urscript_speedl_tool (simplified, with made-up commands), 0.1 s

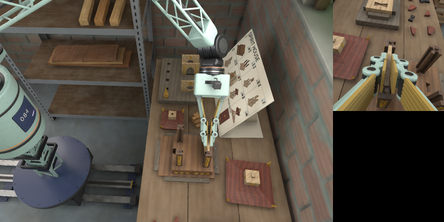R 140 790 442, -5 66 -75, -100 0 6, 7. Camera 941, -2 81 59, 100 2 0

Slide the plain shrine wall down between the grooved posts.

speedl(in_tool([0.005, -0.002, -0.012, 0.00, 0.00, 0.00]), a=5)
rq_move(255)
